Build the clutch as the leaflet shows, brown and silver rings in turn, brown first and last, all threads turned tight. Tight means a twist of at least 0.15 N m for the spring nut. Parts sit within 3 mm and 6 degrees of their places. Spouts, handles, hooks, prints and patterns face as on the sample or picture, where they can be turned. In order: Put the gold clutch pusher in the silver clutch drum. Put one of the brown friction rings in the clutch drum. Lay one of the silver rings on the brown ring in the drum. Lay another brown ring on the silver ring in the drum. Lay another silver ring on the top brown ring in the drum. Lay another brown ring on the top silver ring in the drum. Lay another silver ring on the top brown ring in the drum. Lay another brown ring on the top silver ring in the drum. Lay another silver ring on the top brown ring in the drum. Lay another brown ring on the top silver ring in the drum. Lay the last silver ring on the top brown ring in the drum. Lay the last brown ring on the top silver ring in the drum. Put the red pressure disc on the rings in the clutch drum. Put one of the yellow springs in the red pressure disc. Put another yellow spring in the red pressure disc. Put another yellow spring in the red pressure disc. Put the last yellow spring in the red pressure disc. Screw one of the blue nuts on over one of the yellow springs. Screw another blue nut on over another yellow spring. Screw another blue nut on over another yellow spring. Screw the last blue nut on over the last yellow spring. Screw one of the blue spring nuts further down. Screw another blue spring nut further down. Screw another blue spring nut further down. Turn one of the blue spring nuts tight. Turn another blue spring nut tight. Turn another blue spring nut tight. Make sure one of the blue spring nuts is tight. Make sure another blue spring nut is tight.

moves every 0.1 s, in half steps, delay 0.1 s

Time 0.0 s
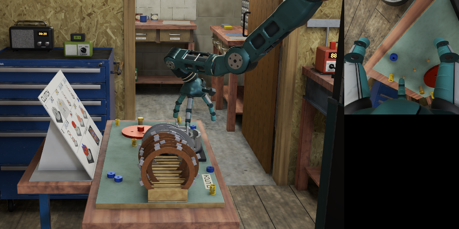C516 R524635704500600500404500471148t500416653i573542653m427542653e560570661

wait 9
R500500498500498500500
R499498494500492502500t500506500i495497500m505497500
R497494487501482504500t500512500i490494500m510494500
R496490473503466507500i490494500m510494500
R496484458502452509500t500509500i491495500m509495500
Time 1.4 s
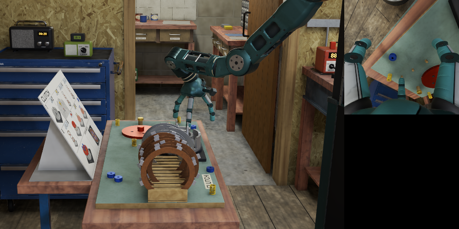C516 R523634703499600500406499465140t500422653i568539653m432539653e562572659

R496476442504438511500t500506500i491495500m509495500
R498470432503430513500t500505500i491495500m509495500
R500464420503428513500t500505500i491495500m509495500
R500458414503428513500t500507500i491495500m509495500
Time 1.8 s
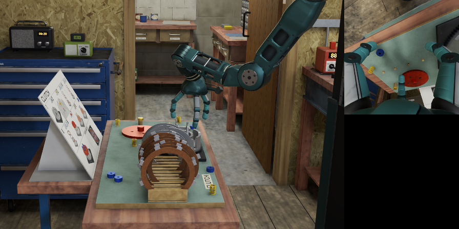C516 R522629692491600500428494430116t500432653i556533653m444533653e572582648

R502456404503430513500t500508500i491495500m510495500
R503454396504432511500t500508500i490494500m510494500
R507454389504432509500t500508500i490494500m510494500
R508456385503434505500t500508500i490494500m510494500
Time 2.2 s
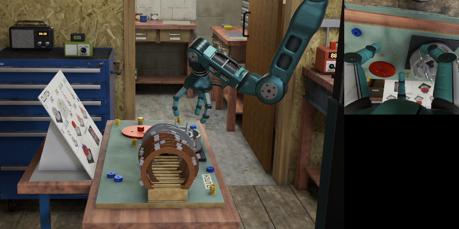C516 R522621672483599497472492404094t500440653i546527653m454526653e583589637

R511462382504436503500t500508500i490494500m510494500
R513466380504438503500t500508500i495497500m505497500
R517470381505440503500t500511500i496498500m504498500
R517474381505440503500t500511500
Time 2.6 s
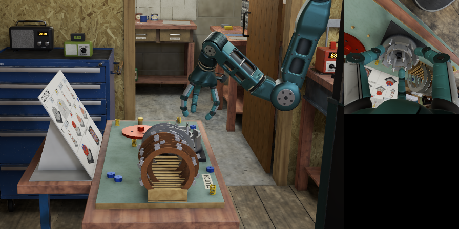C516 R524612648483598493518496402071t500450653i535520653m465520653e592592629

R517478381506440501500t500508499i488493497m512493497
R517480379504442501500t500502500i499499500m501500500
R520480377504442501500t500502500
R520480377506442501500i505503501m495503501
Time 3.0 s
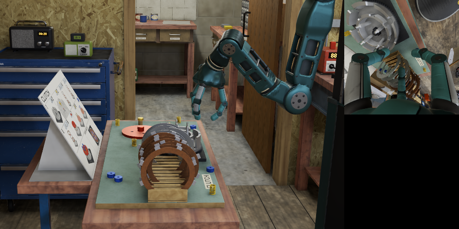C516 R528607623485598491557501418053t500460652i528516652m472516652e597593625

R520480377506440501500
R520480375506440501500
R522480374504442501500
R523480372506442499500
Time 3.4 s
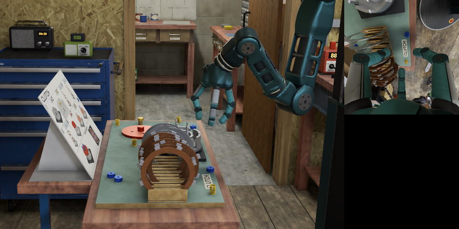C516 R533603598488599491586506449060t500462653i533519653m467519653e596592620

R524478374506444499500
R526476377507444497500
R527476381507448495500
R527474383509450494500
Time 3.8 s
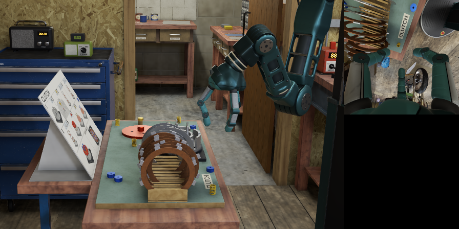C516 R538598573491599493599508488060t500462653i533519653m467519653e592590609

R526472395509454494500
R525474411508460491500
R517480436506472493500
R510488461503484495500
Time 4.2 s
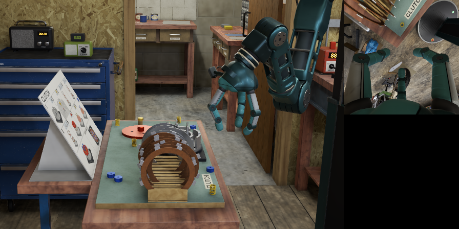C516 R544593551498600498598503521060t500462653i533519653m467519653e587584594

R506494483500492498500
hold
hold
hold
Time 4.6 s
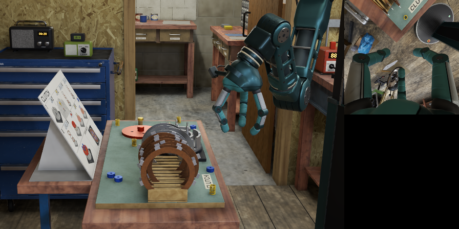C516 R546591546500600500596500529060t500462653i533519653m467519653e586582590

hold
B500500497
B500500491
B500500483
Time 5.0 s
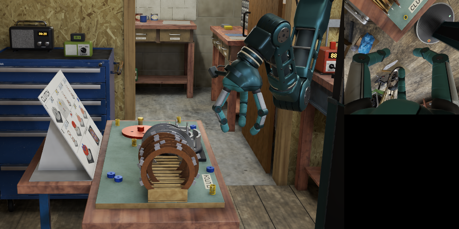C516 R545592546500600500596500529060t500462653i533519653m467519653e586582590

B500500475
B500500469
B500500463
B500500457
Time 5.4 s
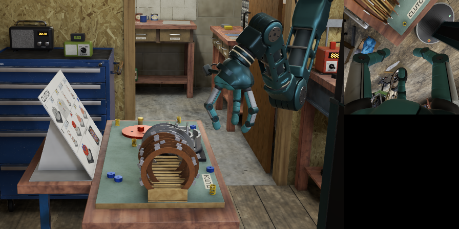C516 R540592552500600500597500522060t500462653i533519653m467519653e584582593

R498500502 B500500450
B500500444
B500500439
B500500435
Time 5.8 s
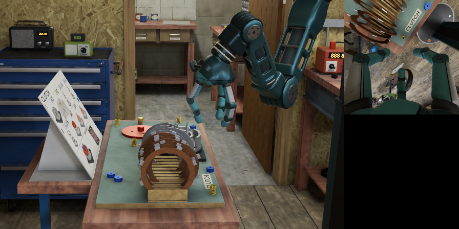C516 R529592565500600500600500509060t500462653i533519653m467519653e578582600

B500500430
B500500425
B500500422
B500500419
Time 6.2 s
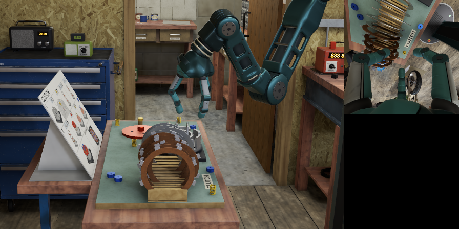C516 R518592586500600500599500489060t500462653i533519653m467519653e573582610

B500500416
R500498502500502500500 B500500414
B500500412
B500500411
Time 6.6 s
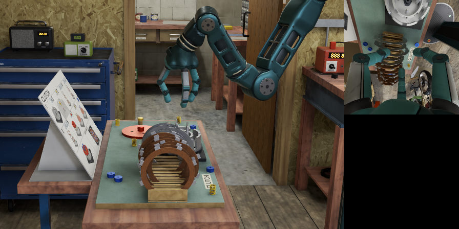C516 R509591613500600500594500465060t500462653i533519653m467519653e569582624

B500500410
B500500411
B500500411
B500500412
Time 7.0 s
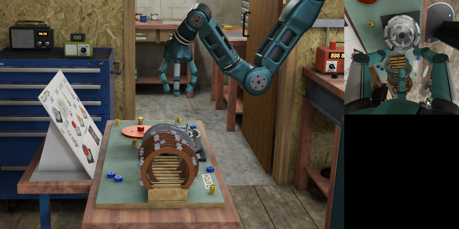C516 R508591644500600500582500442060t500462653i533519653m467519653e568581639

B500500414
B500500417
B500500419
R500500498 B500500422
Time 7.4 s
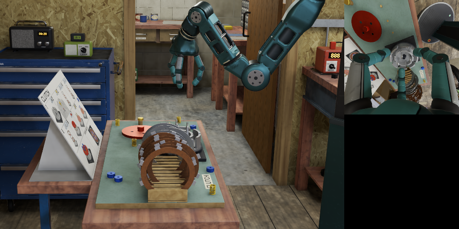C516 R515591673500600500565500424060t500462653i533519653m467519653e571581654

B500500427
B500500431
B500500436
B500500441
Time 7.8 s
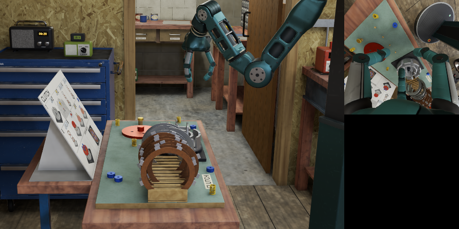C516 R526591696500600500547500412060t500462653i533519653m467519653e577582665

B500500447
B500500452
B500500458
B500500465
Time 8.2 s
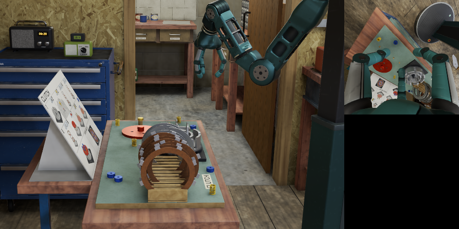C516 R537591712500600500532500405060t500462653i533519653m467519653e583582673

R498500498 B500500472
R498500498500498500500 B500500479
B500500486
B500500492
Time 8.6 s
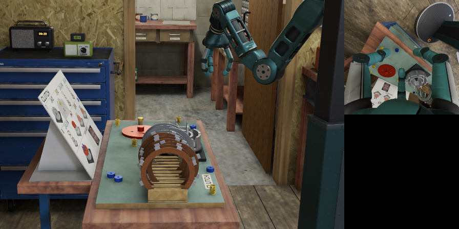C516 R544591719500600500525500403060t500462653i533519653m467519653e587582677

B505500498
B518500500
B534500501
R496504509 B547500500
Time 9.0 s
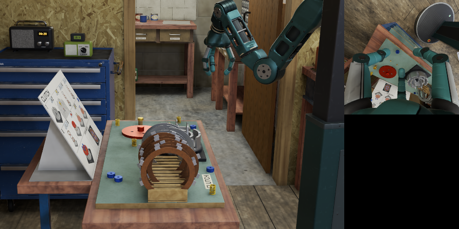C516 R545591722499600501524501403060t500462653i533519653m467519653e587582680

B552500500
B550500500
B540500501
B525500501
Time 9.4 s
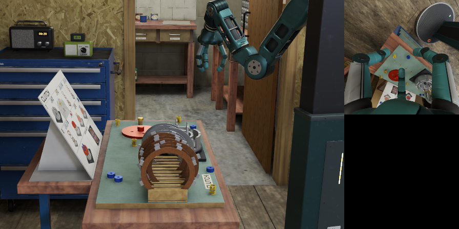C516 R539592743500600500524500403060t500462653i533519653m467519653e582582699

B509500502
B500500506
B498500514
B499500523
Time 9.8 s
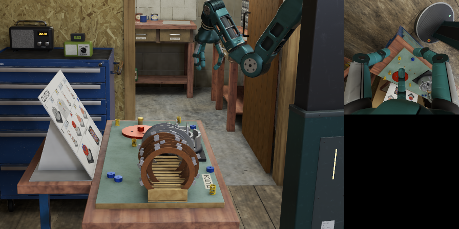C516 R538591748500600500524500403060t500462653i533519653m467519653e580581705

B500500532
B500500539
R498500500 B500500546
B500500553
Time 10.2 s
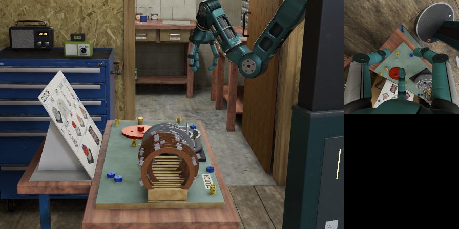C516 R531592741500600500532500405060t500462653i533519653m467519653e576582701

B500500560
R500500498 B500500566
B500500571
B500500575
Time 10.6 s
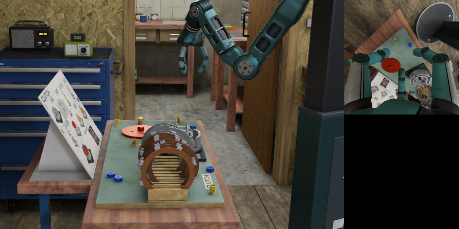C516 R519591724500600500548500412060t500462653i533519653m467519653e570581693

B500500579
R500500498 B500500583
B500500585
B500500587
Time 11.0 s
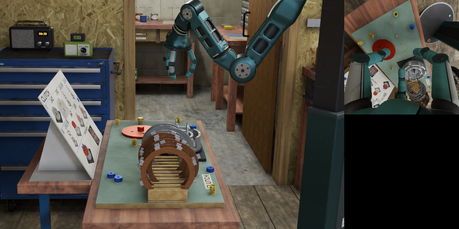C516 R507592699500600500566500425060t500462653i533519653m467519653e564582681

R500500500 B500500588
B500500588
B500500587
B500500585
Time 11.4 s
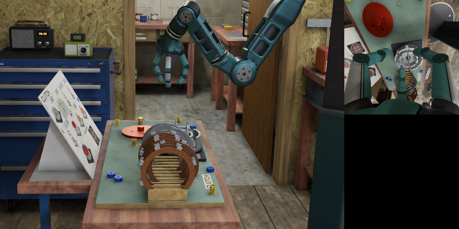C516 R501592670500600500583500444060t500462653i533519653m467519653e561582666

B500500583
B500500580
B500500576
B500500572
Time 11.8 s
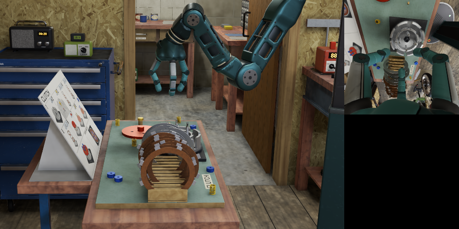C516 R503592641500600500594500465060t500462653i533519653m467519653e562582652

B500500566
B500500560
B500500554
R500500502 B500500547
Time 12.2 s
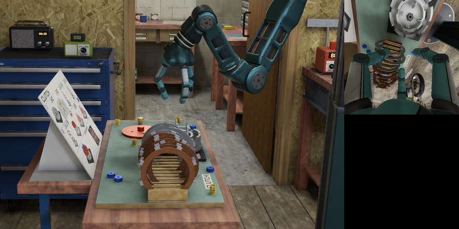C516 R509592618500600500599500484060t500462653i533519653m467519653e565582640

B500500540
B500500531
B500500524
R500500502 B500500515
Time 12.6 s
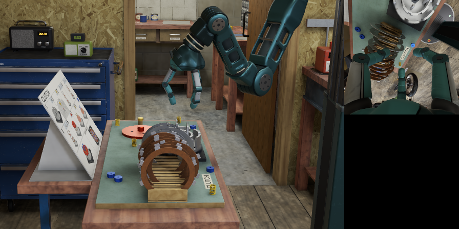C516 R515592605500600500600500496060t500462653i533519653m467519653e568582634

R499500504 B500500507
hold
hold
hold
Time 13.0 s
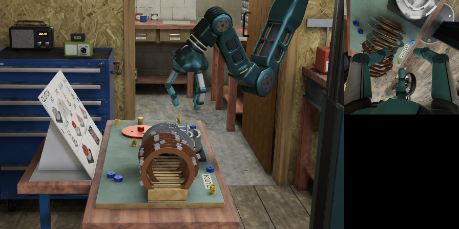C516 R517592603500600500600500499060t500462653i533519653m467519653e568582633

hold
R496504511500502500500t500502500i498499500m502499500
R488508526500504500500t500508500i493496500m507496500
R478514548500508502500t500509500i492496500m508496500
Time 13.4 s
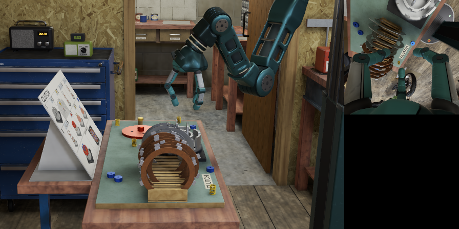C516 R516592604500600500600500498058t500463653i533519653m467519653e568582633

R469518569502512502500t500509497i489493496m511493496
R461524590502516502500t500502500i498499500m502499500
R456526601502518502500t500503500i497498500m503498500
R455526605500520500500t500510497i488493495m512493495
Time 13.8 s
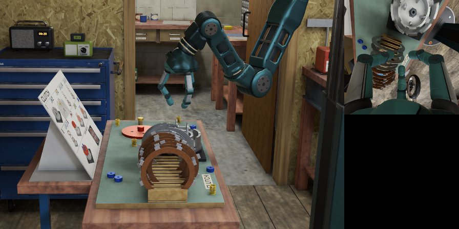C516 R509596619499600500599501489039t500471652i524514651m476514651e568584640

R455526607500520500500t500501501i500500501m500500501
R457526607502520498500t500506498i493496497m507496497
R459526608502520498500t500496502i505503503m495503503
R457522606502520500500
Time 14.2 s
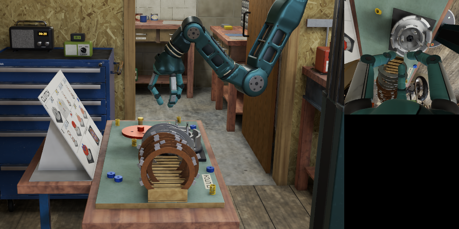C516 R500602642500600501597500475028t500477651i519511650m481511650e567586650

R457522606502520500500
R459522606502520500500
R461524606500520500500
R461524606500520500500
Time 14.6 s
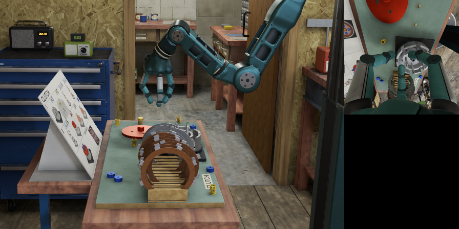C516 R492607664501600501592500461035t500474652i522513652m478513652e563585658

R459524606502518500500
R461524606502518500500
R461524606500518500500
R461528606500520502500
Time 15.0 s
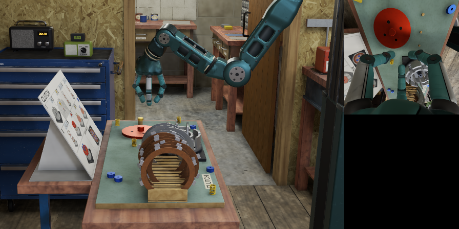C516 R483612686501600501586499449035t500474652i522513652m478513652e558582667

R461532606502520502500
R463538607502518502500
R464544603500516502500
R469550588500514502500
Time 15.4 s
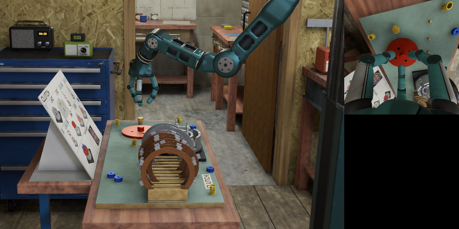C516 R476619708501600500578499438035t500474652i522513652m478513652e551576676

R475550570502512502500
R482540547502510502500
R488526526
R496514511
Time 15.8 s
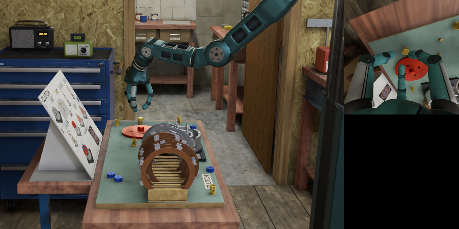C516 R471628721501600499573499432035t500474652i522513652m478513652e545569684

hold
hold
hold
hold
hold
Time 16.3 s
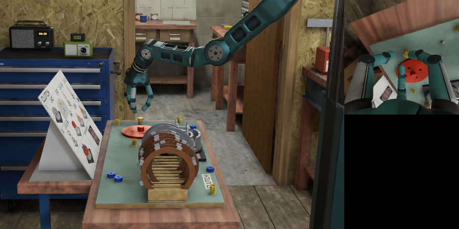C516 R471629722500600500573500432035t500474652i522513652m478513652e544568685

R498500498
hold
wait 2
R502504498500510500500
R506510499500520500500
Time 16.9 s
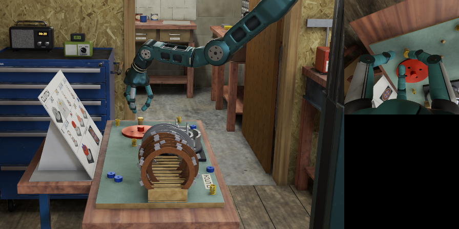C516 R471629722500600500573500432035t500474652i522513652m478513652e544568685

R509522498500530500500
R509530496500534500500
R507534497502526500500
R504532499502516500500t500502500i498499500m502499500
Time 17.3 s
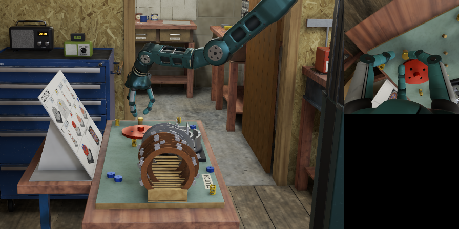C516 R472633721500600500559500419035t500474652i522513652m478513652e544567684

R502524498500508500500t500504500i496498500m504498500
R500516500t500504500
Rt500504500i496498500m504498500
Rt500504500i501500500m504498500
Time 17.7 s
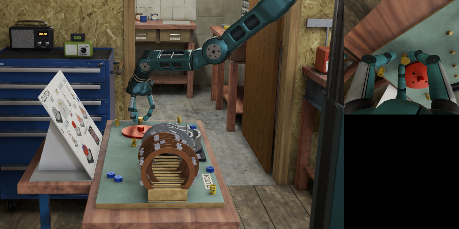C516 R473639721500600500552500415029t500477652i520512652m480511652e542566684

Rt500504500m504498500
Rt500504500m504498500
Rt500504500m499500500
Rt500504500
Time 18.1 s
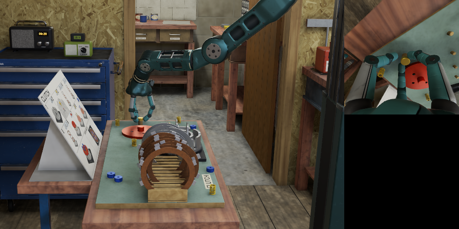C516 R473639721500600500552500415024t500482652i521512653m484509653e542566684

Rt500504500
Rt500504500
Rt500504500
Rt500504500
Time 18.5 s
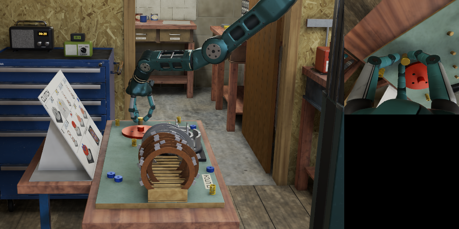C516 R473639721500600500552500415022t500487652i521512652m482510652e542566684

Rt500504500
Rt500504500
Rt500505500
Rt500503500m501500500
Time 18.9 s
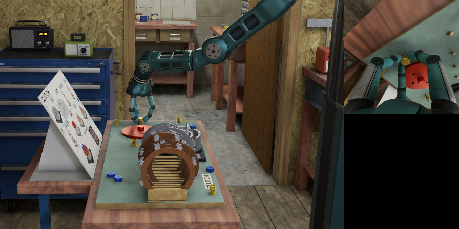C516 R473639721500600500552500415019t500491652i521512652m482510653e542566684

Rt500503498i494497498m506497498
Rt500507495i489494495m511494495
Rt500509494i486492494m514492493
R500494498m512493493
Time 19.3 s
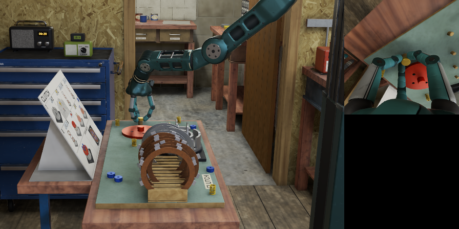C516 R473639722500600500552500415014t500494651i519511652m485509652e542566684

R501486496
R502472490i488493494
R502460480500498500500t500507496
R500448461500496498500m510494495
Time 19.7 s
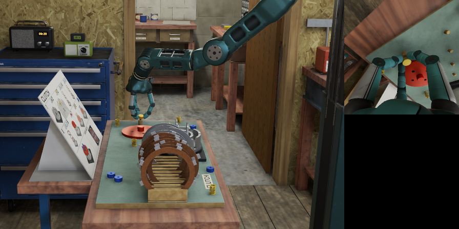C516 R473635721500600500552500415011t500496650i519511652m486508651e543567683

R500444441500494498500t500504498i487492493
R497446416500492498500
R499454400498488498500m510494495
R498460391498488498500
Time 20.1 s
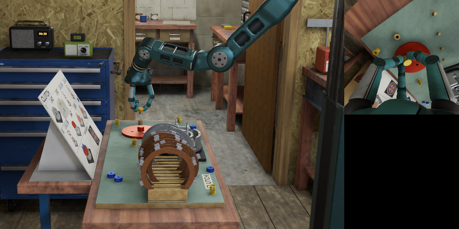C516 R473624707500600501557500418011t500496650i519511651m486508651e546571677

R501466390498488498500
R500470392500488498500t500503498
R500472394500488500500
R499474396500488500500
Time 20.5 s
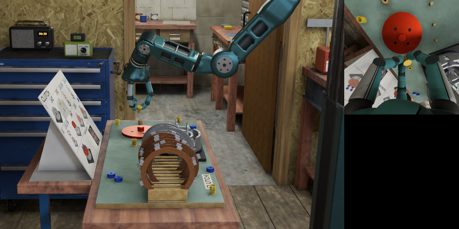C516 R473617684501600501564500423011t500496650i519511651m486508651e547574667

R499474396498488500500
R501472396498488500500
R501472398498490502500t500503499
R501476406500490502500
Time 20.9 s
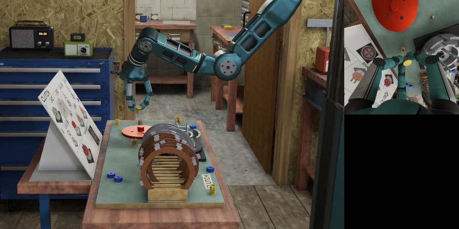C516 R473612662501600500570500429011t500496650i519511651m486508651e547574657

R502480421500490500500i487492493
R502486443500492500500i487492493
R501490465i487492493
R501496484i487492493m511495494
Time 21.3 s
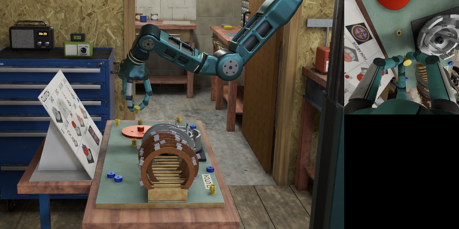C516 R473608648500600501574501433011t500496650i519511651m486508651e547573649

R499498496498500500500i487492493
Ri487492493m511495494
Ri487492493
Rt500502499i487492493m511495495
